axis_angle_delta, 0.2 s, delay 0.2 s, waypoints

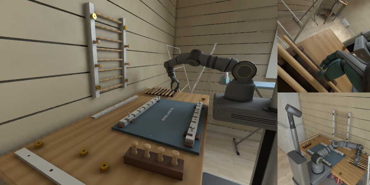R 488 -255 49, 26 2 -97, -96 -5 -26, 12, tips 13 28 103, 17 52 105, 3 53 105. Base. Camera 211 922 309, 45 -86 -24, -88 -47 0

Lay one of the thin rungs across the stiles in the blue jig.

position: 0.0 0.0 0.0; gripper: 1.8; thumb: 0.0 -0.4 0.1; index: 0.0 0.3 0.1; middle: 0.0 0.2 0.0
base: 0.0 0.0 0.0
